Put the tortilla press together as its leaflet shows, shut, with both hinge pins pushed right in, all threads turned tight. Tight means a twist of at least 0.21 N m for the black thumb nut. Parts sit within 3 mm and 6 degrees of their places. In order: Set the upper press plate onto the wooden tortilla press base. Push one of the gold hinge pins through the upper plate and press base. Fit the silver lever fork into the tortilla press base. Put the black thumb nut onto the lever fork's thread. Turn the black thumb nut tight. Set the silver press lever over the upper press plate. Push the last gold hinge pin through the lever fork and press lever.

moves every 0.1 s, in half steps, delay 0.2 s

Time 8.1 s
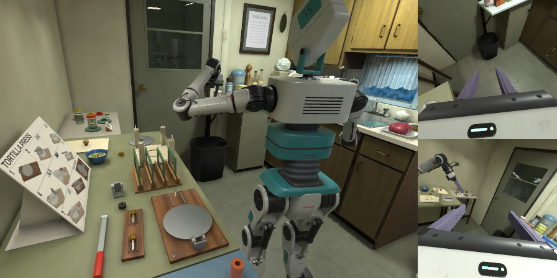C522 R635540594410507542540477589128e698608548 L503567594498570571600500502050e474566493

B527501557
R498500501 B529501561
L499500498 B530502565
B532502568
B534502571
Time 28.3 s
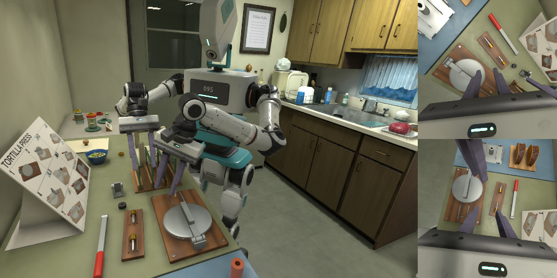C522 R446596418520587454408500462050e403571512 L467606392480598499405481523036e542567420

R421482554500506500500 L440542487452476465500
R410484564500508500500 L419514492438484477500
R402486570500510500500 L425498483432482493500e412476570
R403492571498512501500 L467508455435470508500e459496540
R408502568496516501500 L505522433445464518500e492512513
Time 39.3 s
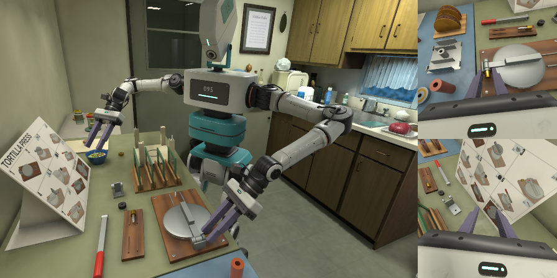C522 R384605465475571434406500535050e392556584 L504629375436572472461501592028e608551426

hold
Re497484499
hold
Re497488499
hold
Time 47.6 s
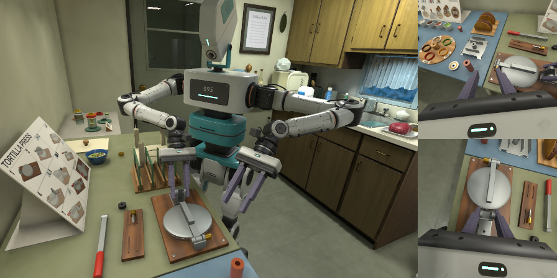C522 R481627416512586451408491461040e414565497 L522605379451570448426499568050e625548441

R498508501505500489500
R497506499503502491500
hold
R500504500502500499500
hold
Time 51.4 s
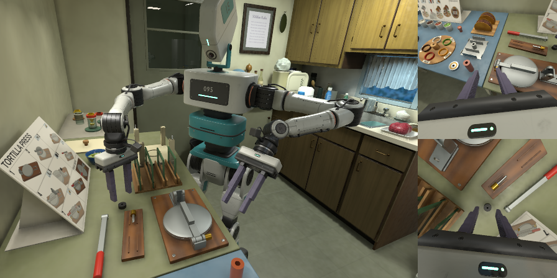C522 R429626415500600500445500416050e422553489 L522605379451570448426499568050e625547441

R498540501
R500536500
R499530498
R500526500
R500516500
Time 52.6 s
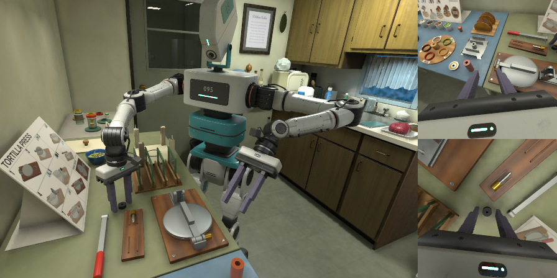C522 R429637414500600500445500416050e424559489 L522605379451570448426499568050e625548441

R500500500500500500490
R500500500500500500490
R500500500500500500490
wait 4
R503476501500498500500
R507454503500494500500
R523452509502482499500
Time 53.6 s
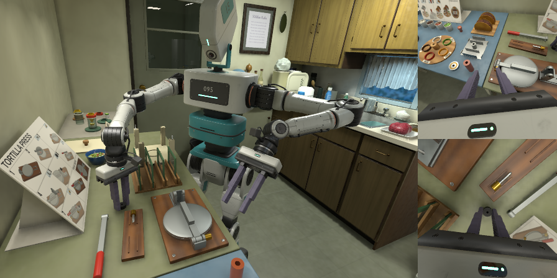C522 R429637414500600500445500416027e424559489 L522605379451570448426499568050e625548441

R542462515502464499500
R565470524500446500500
R582478528500432500500
R586482530500424500500
R581484529502422499500
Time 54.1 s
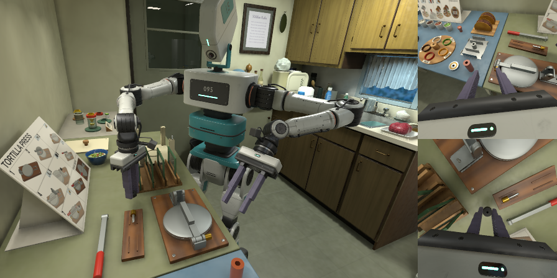C522 R440626418500600499476499403027e420553490 L522605379451570448426499568050e625548441

R570486525502424499500
R560488520502424499500
R550492517500424500500
R541494513500424500500
R532494512502424499500
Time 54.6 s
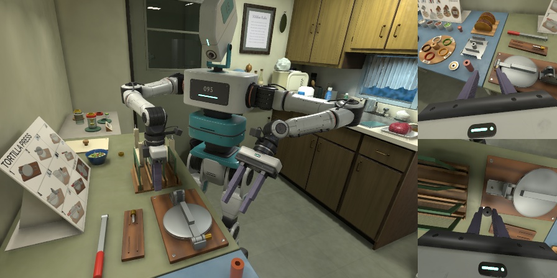C522 R460622425500600500547500412027e421551489 L522605379451570448426499568050e625548441

R528496510502424499500
R527496508500424500500
R526496509500424500500
R526496509500424500500
R525498507500426500500
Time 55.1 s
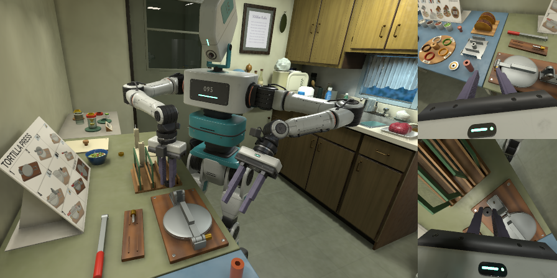C522 R469621428500600500594500466027e423550488 L522605379451570448426499568050e625548441

R522502507500434500500
R519508506500446500500
R512522504500466500500
R504530502500484500500
R501520502
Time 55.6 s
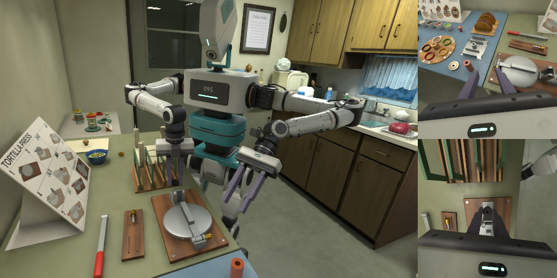C522 R475623430500600500596500527027e426551486 L522605379451570448426499568050e625547441

R500506500
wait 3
R499502498
R499508498
R499512498
R499510498
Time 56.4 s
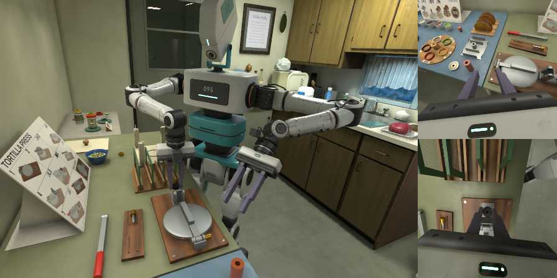C522 R475626430500600500596500529027e426553486 L522605379451570448426499568050e625547441

R500510500
R500510500
R500512500
R500512500
R500512500
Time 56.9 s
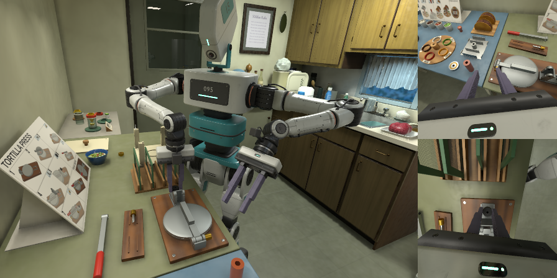C522 R475629430500600500596500529027e426554486 L522605379451570448426499568050e625547441

R500510500
R500500500
hold
hold
hold
hold
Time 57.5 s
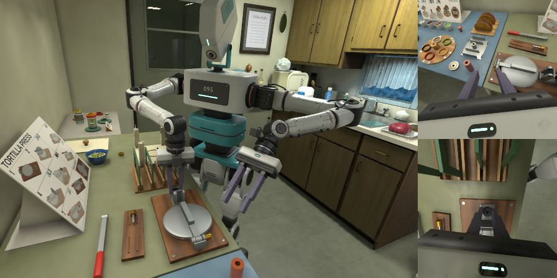C522 R475630430500600500596500529027e427555486 L522605379451570448426499568050e625548441

hold
R499500498500508500500
R499502498500546500500
R499502498500590500500
R500504500500610500500
R500504500500612500500
R500504500500612500500
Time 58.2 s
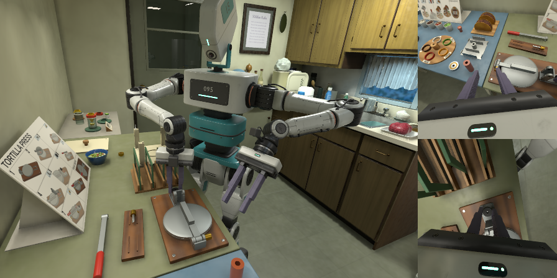C522 R475630430500600501599500483027e427555486 L522605379451570448426499568050e625547441

R502504499500614500500
R502504499500614500500
R502504499500612500500
R503502498500612500500
R503502498500614500500
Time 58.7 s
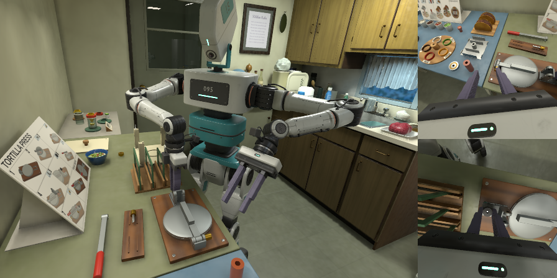C522 R474630430500600500523500403027e426557487 L522605380451570448426499568050e625547441

R502502496500614500500
R502502496500614500500
R502502496500614500500
R503502493499612498500
R503502493499612498500
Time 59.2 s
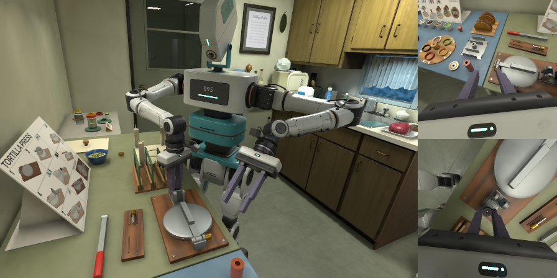C522 R474630430500600501425500434027e426558487 L522605380451570448426499568050e625548441

R501502494498614501500
R501502494498614501500e503514501
R500502493498614501500
R500502493498614501500
R498502494498614501500
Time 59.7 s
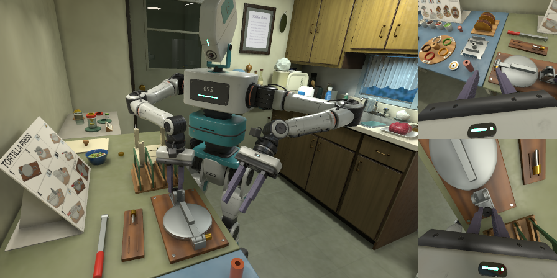C522 R475631430500600501403500524027e427560487 L522605380451570448426499568050e625548441

R498502494498614501500
R498502494498612501500
R498502494498612501500
R497500495500614500500
R497500495500614500500
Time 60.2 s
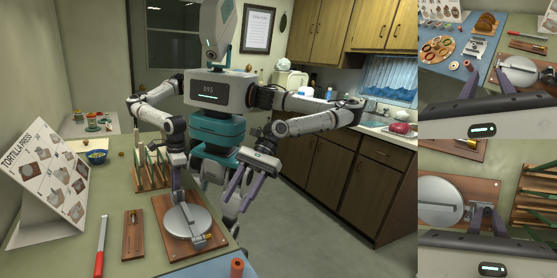C522 R475631430500600500484500599027e427564488 L522605379451570448426499568050e625548441

R498500497501606502500
R498500497501566502500
R498500497501524502500
hold
hold
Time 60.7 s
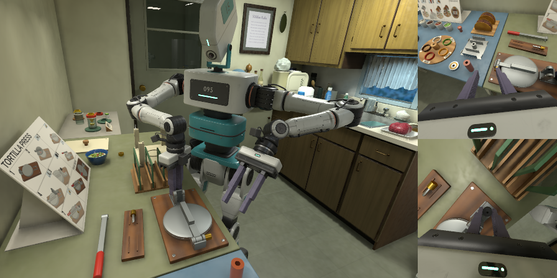C522 R475631430500600500554500584027e427566488 L522605379451570448426499568050e625548441

R500500500500500500500
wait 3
R500500500500500500510
R500500500500500500509
hold
hold
R500500500500496500500
R497500499500458500500
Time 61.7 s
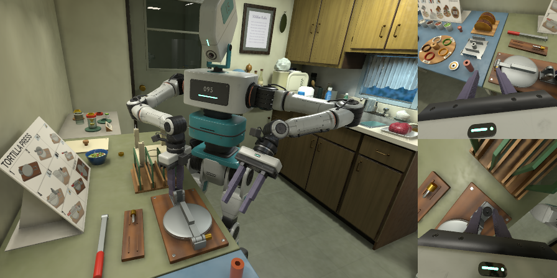C522 R475631430500600500555500584037e427566488 L522605379451570448426499568050e625548441

R496500501500412500500
R497500499500390500500
R499498498499384498500
R500500500500382500500
R500500500498382501500
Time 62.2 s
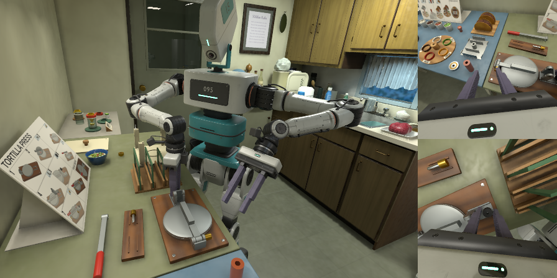C522 R474631430500600500492500600036e427563488 L522605379451570448426499568050e625548441

R500500500497384499500
R500500500500384500500
R500500500500384500500
R500500500500382500500
R500500500500382500500
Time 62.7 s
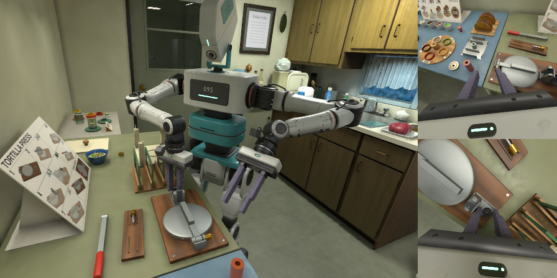C522 R474631430500600500407500538036e426560487 L522605379451570448426499568050e625548441

R500500500500384500500
R500500500500384500500
R500500500499382498500
R500500500499382498500
R500500500498384501500
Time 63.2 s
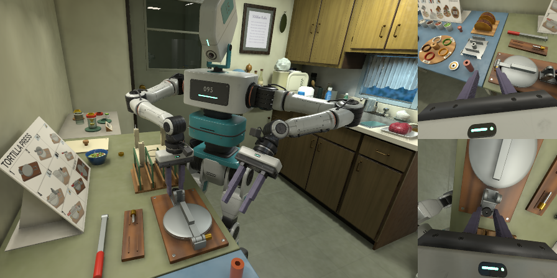C522 R474631430500600500425500434036e426558487 L522605379451570448426499568050e625548441

R500500500498384501500
R500500500500384500500
R500500500500384500500
R500500500500382500500
R500500500500382500500
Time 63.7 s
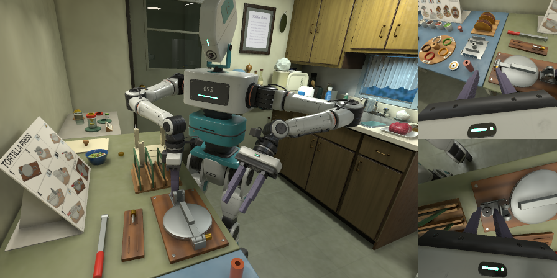C522 R474631430500600500525500403036e426556487 L522605379451570448426499568050e625548441

R500500500500384500500
R500500500498384501500
R500500500498382501500
R500500500500382500500
R500500500500386500465
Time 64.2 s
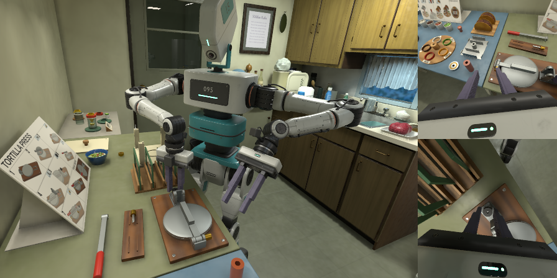C522 R474631430500600500595500469036e426555487 L522605379451570448426499568050e625548441

R500500500500424500500
R500500500500470500500
hold
R496500498498504501500
R496500498499542503500
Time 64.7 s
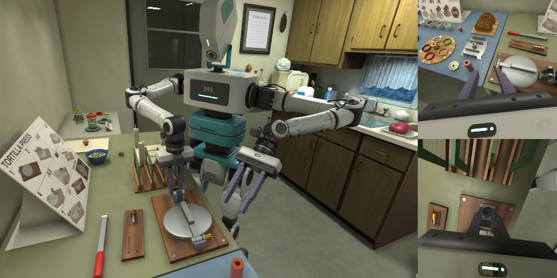C522 R475631430501600500589499546027e426554487 L522605379451570448426499568050e625548441

R496500498501588502500
R497500499500612500500
R497500499500618500500
R497500499501620502500
R497500499501620502500
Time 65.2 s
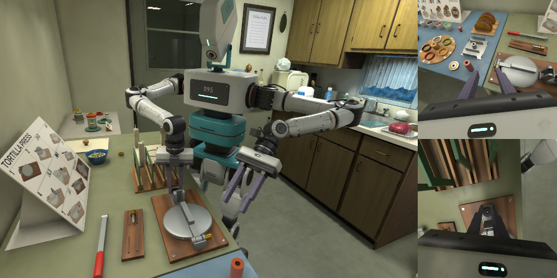C522 R475631430501600500599499484027e426555487 L522605379451570448426499568050e625548441

R499500498500620500500
R499500498500618500500
R499500498502616499500
R499500498502616499500
R499500498500618500500
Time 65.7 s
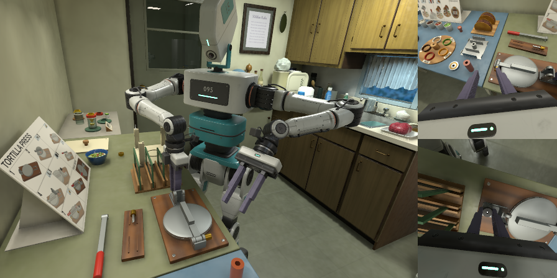C522 R475631430500600500529500404027e426556487 L522605379451570448426499568050e625548441

R499500498500618500500e499514503
R498500497502618499500
R498500497502616499500
R498500497500616500500
R498500497500618500500
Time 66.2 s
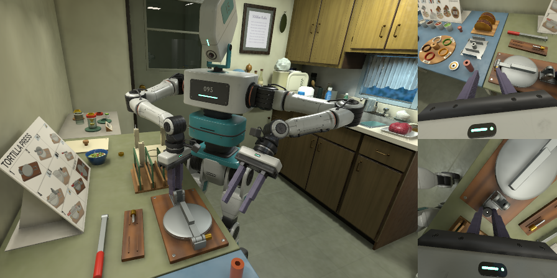C522 R475631430500600500427500432027e426559487 L522605379451570448426499568050e625548441

R498500497500618500500
R498500497500618500500
R498500497502618499500
R498500497502618499500
R498500497500616500500
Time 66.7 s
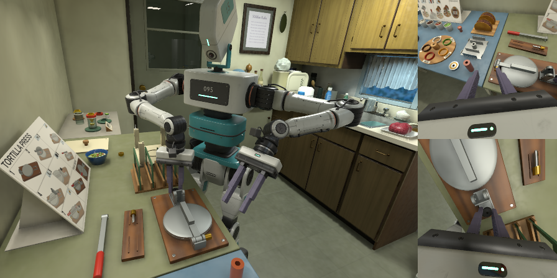C522 R475631430500600500406500535026e426561487 L522605379451570448426499568050e625548441

R498500497498616501500
R496500498500618500500
R496500498500618500500
R496500498500618500500
R496500498500614500500
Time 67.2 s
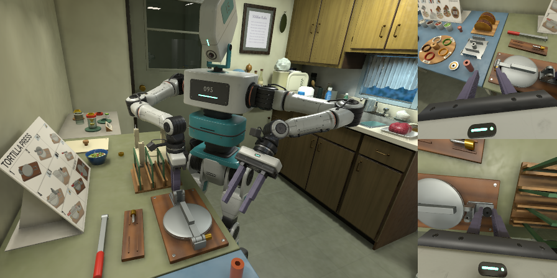C522 R475631430501600500489500599026e427563488 L522605379451570448426499568050e625548441

R496500498501578502500
hold
R496500498500506500500
hold
R500500500
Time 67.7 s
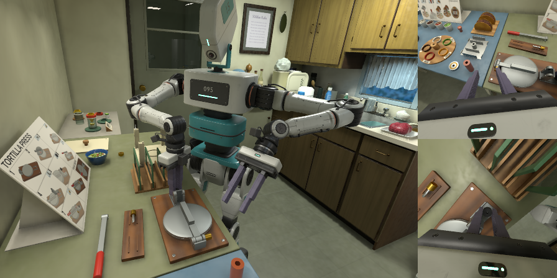C522 R475631430500600500554500584026e427565488 L522605379451570448426499568050e625548441

hold
hold
hold
R500500500500498500510
R500500500500500500509
R500500500500500500500
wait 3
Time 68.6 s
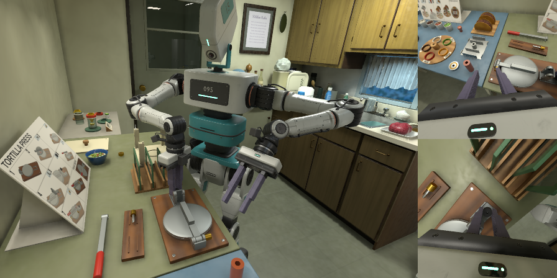C522 R475631430500600500554500584036e427565488 L522605379451570448426499568050e625548441

hold
R499500498500470500500
R497500499500422500500
R497498499500392500500
R497498499498384501500
R500500500498382501500
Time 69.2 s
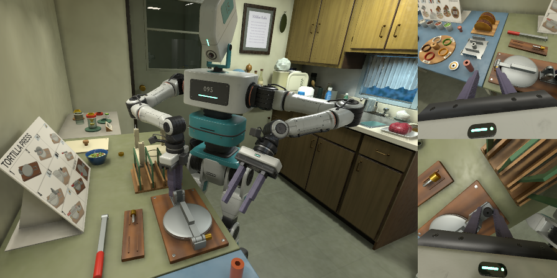C522 R474631430500600500519500598035e426563488 L522605379451570448426499568050e625548441

R500500500500382500500
R500500500500384500500
R502500499500384500500
R500500500500382500500
R500500500500382500500
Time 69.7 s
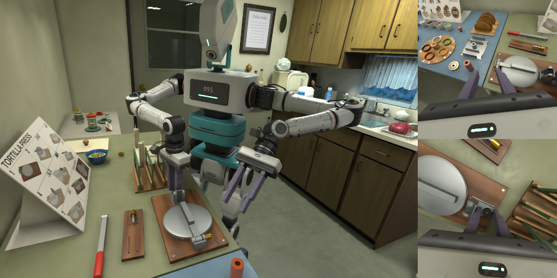C522 R474631430500600500428500569035e426561488 L522605379451570448426499568050e625548441

R500500500500384500500
R500500500499384498500
R500500500499384498500
R500500500500384500500
R500500500500382500500
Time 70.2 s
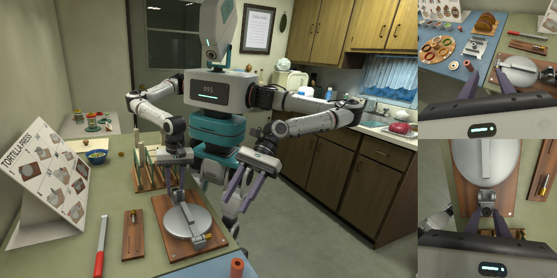C522 R474631430500600500410500456035e426558487 L522605379451570448426499568050e625548441

R500500500500382500500
R500500500500384500500
R500500500500384500500
R500500500499384498500
R500500500499382498500
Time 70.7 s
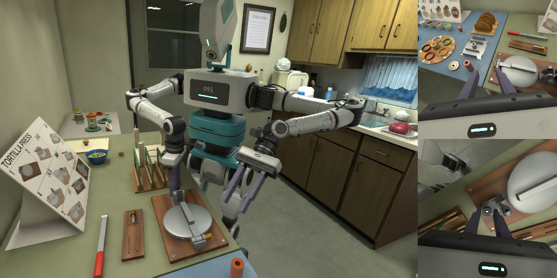C522 R474631430500600500488500401035e426557487 L522605379451570448426499568050e625548441

R500500500500382500500
R500500500498384501500
R500500500498384501500
R500500500500384500500
R500500500500384500500
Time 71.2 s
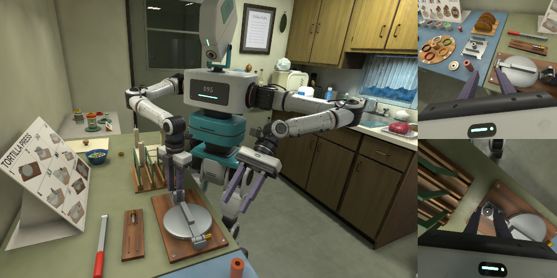C522 R474631430500600500589500455035e426555487 L522605379451570448426499568050e625548441

R500500500500384500465
R500500500500414500500
R500500500500460500500
hold
hold
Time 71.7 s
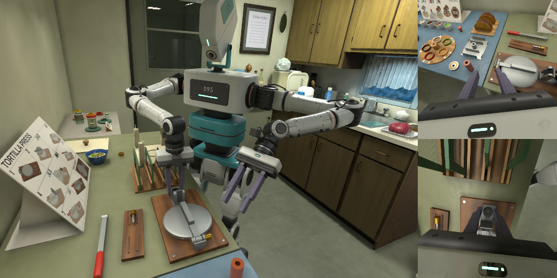C522 R474631430500600500589500545035e426554487 L522605379451570448426499568050e625548441

hold
hold
R496500498499532503500
R496500498501580502500
R496500498501610502500
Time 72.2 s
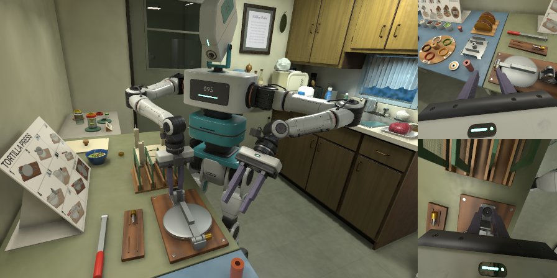C522 R475631430501600500590499544026e426554487 L522605379451570448426499568050e625548441

R496500498500618500500
R496500498500618500500
R496500498501620502500
R496500498501620502500
R496500498500620500500
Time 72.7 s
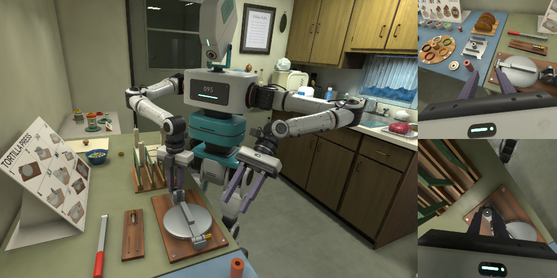C522 R475631430500600500585500447026e426555487 L522605379451570448426499568050e625548441

R496500498501620502500
R496500498501620502500
R496500498500620500500
R496500498500618500500
R496500498501618502500e503512501
